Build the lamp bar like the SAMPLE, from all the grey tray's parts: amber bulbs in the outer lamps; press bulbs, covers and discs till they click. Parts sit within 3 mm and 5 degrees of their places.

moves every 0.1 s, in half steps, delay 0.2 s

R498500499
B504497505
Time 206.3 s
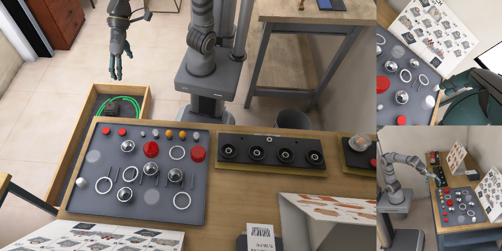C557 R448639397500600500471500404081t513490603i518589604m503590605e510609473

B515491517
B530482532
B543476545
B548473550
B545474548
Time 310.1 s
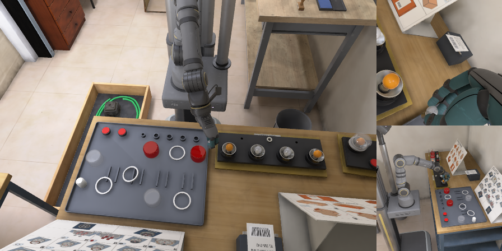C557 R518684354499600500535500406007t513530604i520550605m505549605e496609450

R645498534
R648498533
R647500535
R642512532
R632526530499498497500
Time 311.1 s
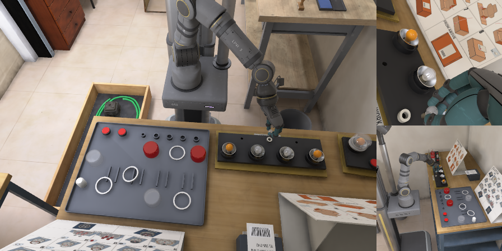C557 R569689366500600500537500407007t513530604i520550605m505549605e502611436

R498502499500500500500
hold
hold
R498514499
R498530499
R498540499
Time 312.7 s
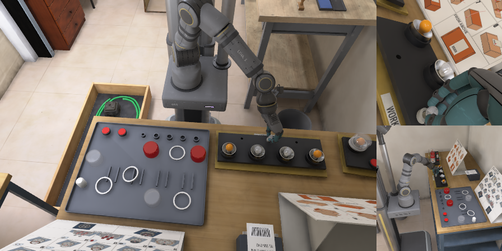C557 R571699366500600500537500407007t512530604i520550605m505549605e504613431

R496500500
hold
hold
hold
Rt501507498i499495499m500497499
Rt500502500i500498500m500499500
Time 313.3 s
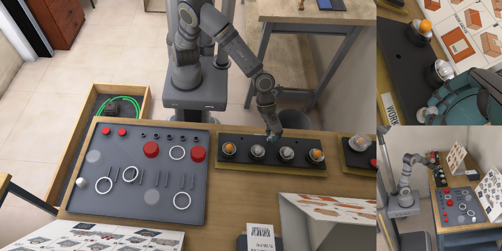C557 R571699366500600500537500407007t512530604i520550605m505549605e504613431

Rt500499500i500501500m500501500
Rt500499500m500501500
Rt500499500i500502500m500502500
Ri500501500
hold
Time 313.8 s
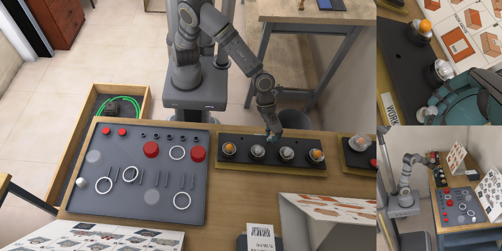C557 R571699366500600500537500407010t512528604i520552605m505550605e504613431

hold
hold
R501492498i499500499
R501486498
hold
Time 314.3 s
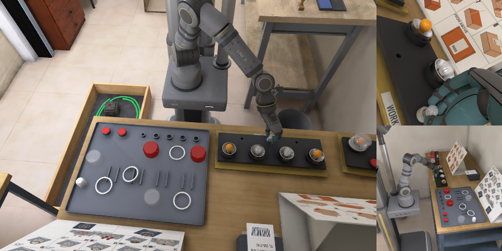C557 R571699366500600500537500407012t512528604i520553605m505551605e504613431

hold
R498496499
hold
Rt501502500i501500501m501497500
Rt501504500i501498501m501495500
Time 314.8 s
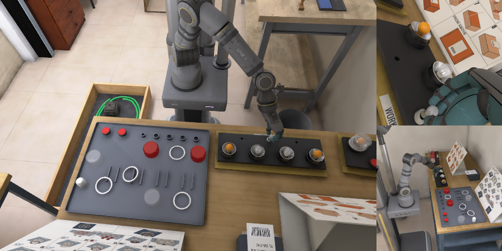C557 R571697366500600500537500407012t512528604i519553604m505551605e504613431

Ri501497501
Rt500499500i500495500m500500499
Rt500501500i500499500m499498499
Rt501508498i499497499m499495498
Rt502514496i499496498m499493498
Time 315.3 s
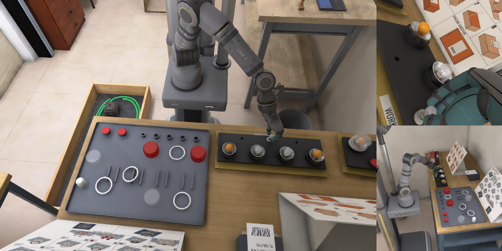C557 R571697366500600500537500407010t512528605i520551606m506549605e504613431

Rt501511496m500495498
Rt501511496i499495498
Rt501510497i499494498
hold
hold
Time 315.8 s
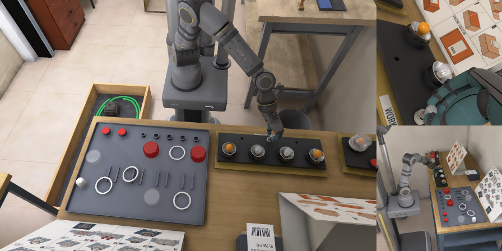C557 R571697366500600500537500407006t513530604i520551605m505547605e504613431

Rt500505498i499497499m500498499
Rt500500499i499500500m499500500
Rt500499500i500501500m500501500
Rt500499500i500502500m500502500
Rt500498500i500502500m500503500
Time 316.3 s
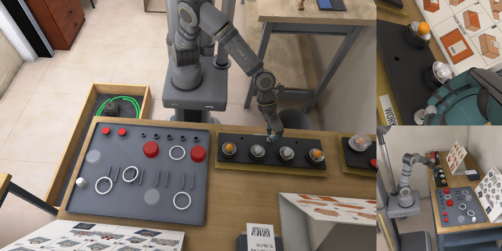C557 R571697366500600500537500407008t513529604i520552606m505547605e504613431

Ri500503500
Ri500502500m500502500
Rt500499500i500499500m500503500
Rt500499500
R498498499
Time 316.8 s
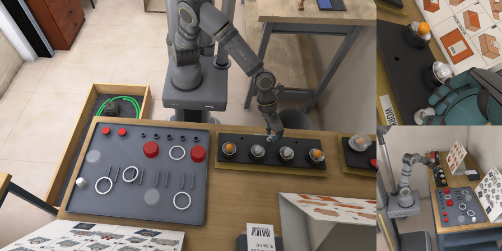C557 R571697366500600500537500407014t513527604i520555606m505551605e504613431

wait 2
Rt500504500i500494500m500495500
hold
Rt500504500i500494500m500495500
Rt500504500i500493500m500495500
Rt500499500i500498499m500495500
Rt500502499i499497498m500499499
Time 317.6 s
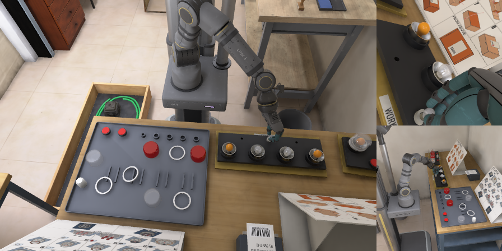C557 R571697366500600500537500407007t513529604i520548606m505549605e504613431

Rt501509497i498496498m500497498
Rt502515495i498494498m500496497
Rt501508497i499497499m500497498
Rt501505498
Rt500504499
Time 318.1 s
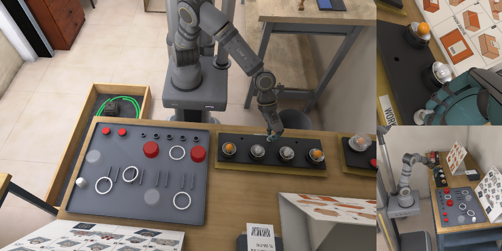C557 R571697366500600500537500407003t513531604i520545605m505547605e504613432

hold
hold
hold
R498504499
R498508499
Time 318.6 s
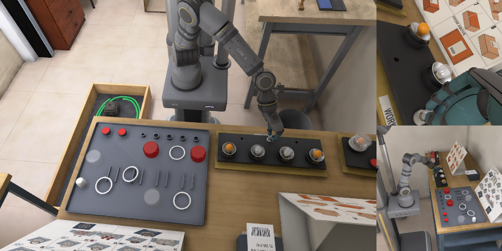C557 R571697366500600500537500407002t513532604i520545605m505547605e504613432

R498512499
R497516501
R497520501
R496524500
R496528498
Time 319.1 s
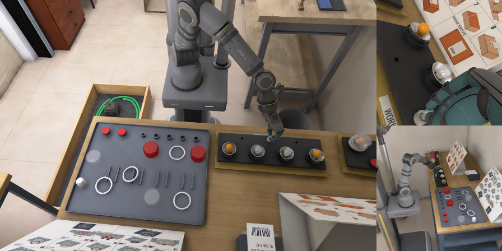C557 R571697366500600499537499407002t513532604i520545605m505547605e504613431

R496528498
hold
hold
hold
R496522498
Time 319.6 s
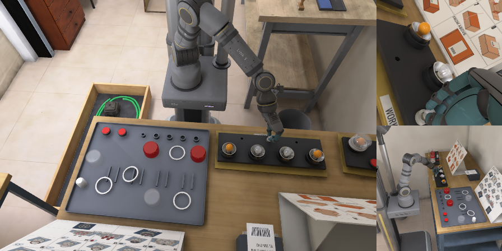C557 R571698366501600499537499407003t512531603i520545605m505548605e504613431

R496518498
R496514498i499497499m500496499
R496512500t501504499m500497499
R496510500t500501500i500499500m500499500
Rt500499500i500501500m500501500
Rt500498500i500501500m500501500
Rt500497500i500502500m500502500
Rt500496501i500503500m500503500
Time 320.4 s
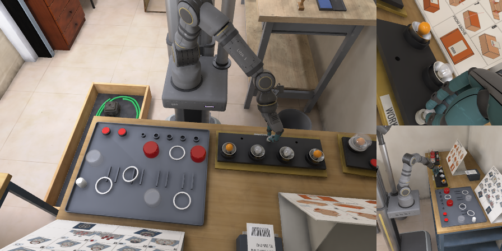C557 R571698366501600500537499407004t512531603i520546605m505549605e504613431

Rt500496501m500503500
hold
hold
Rt500501500
Rt501499501
Rt501503499i499498499m500498499
Rt501507498i499495498m500496498
Rt501511497i499494498m500494498
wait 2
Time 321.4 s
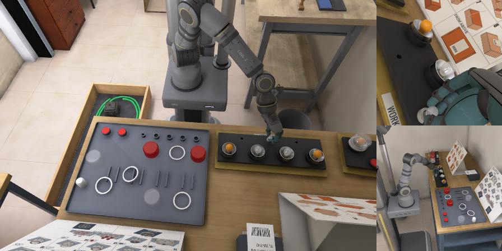C557 R571699366500600500537500407008t513529603i520549605m505551604e504613431

Ri498494498
hold
hold
R496498498
R496494498
hold
R496494498
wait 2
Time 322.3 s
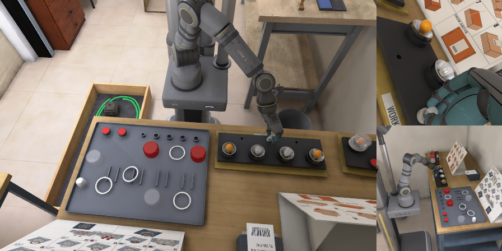C557 R571699366500600500537500407007t513530604i520549605m505550605e504613431

Rt501506498i499496499m500497499
Rt500502500i500498500m500499500
Rt500499500i500501500m500501500
Rt500499500m500501500
Rt500498500i500502500m500502500
Rt500497500i500502500m500503500
Rt500498500
Ri500502500
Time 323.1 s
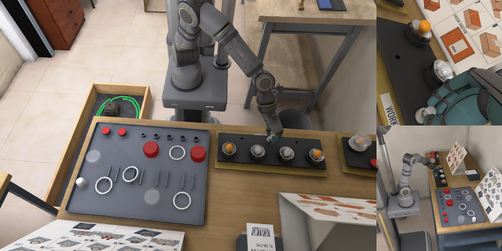C557 R571698366500600500537500407011t513528604i520551606m505552605e504613431

Rt500498500
Ri500502500m500501500
hold
Rt500499500
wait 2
R494474499
R484450497t500496500i500503500m500503500
R452434489500504500500t500491500i500509500m500509500
R414438480500508500500t500490500m500509500
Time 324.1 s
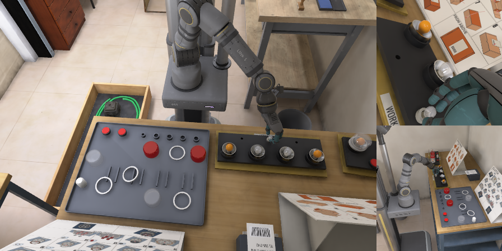C557 R571698366500600500537500407017t513525604i520555605m505555605e504613431

R383458472500510500500
R363476468500512500500
R355490466500512500500
R350496466500512500500
R350498466500512500500
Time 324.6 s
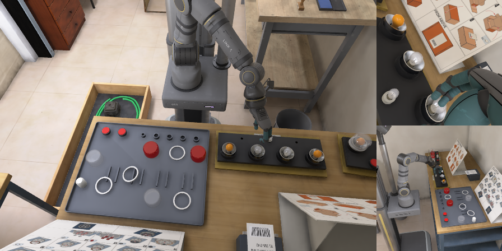C557 R556688363500600500533500406036t513515604i520563606m505564605e499610443

R350500466502512501500
R349500465502512501500
R350498466500512500500
R349500465499512502500
R350500466499512502500
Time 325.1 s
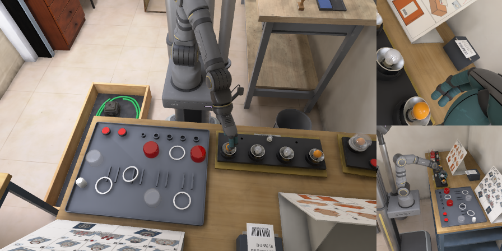C557 R528688356500600500525500403037t513514604i520564606m505564605e498609449

R350500466499512502500
R350500466500512500500
R350498466500512500500
R350500466500512500500
R350500466499512502500
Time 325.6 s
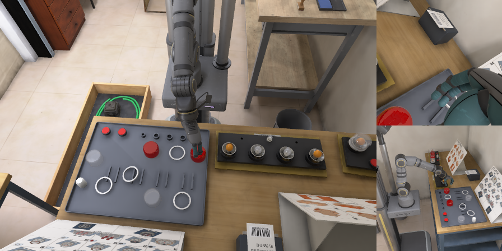C557 R500688350500600500517500401037t513514604i520564606m505564605e495609447

R350500466499512502500
R350500466499512502500
R350500466500512500500
R350500466500512500500
R350500466500512500500
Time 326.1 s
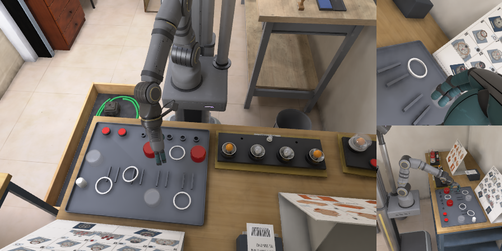C557 R471688344500600500509500400037t513514604i520564606m505564605e489611438

R350500468499512502500
R350500468499512502500
R350500466499514502500
R352500467499512502500
R352502467500514500500
